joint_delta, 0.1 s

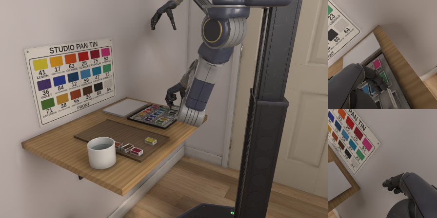R joints 92 88 -45 111 93 -98 18, 366 -383 409, 0 0 -100, 100 0 0, 96, tips 15 -12 123, 21 106 124, 4 106 125, -13 107 122, -28 104 102. L joints -39 21 -49 90 -19 -89 65, 266 -183 48, 2 -1 -100, -93 36 -2, 34, tips 16 -22 124, 24 -71 125, 7 -71 125, -10 -43 56, -22 -42 51. Torso joints 674. Base. Camera 117 965 495, 17 -91 -37, -98 -18 0

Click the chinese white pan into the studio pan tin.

L503493499486495520505486t503472491i498515496m499513495r500500500l500500500 B500500500
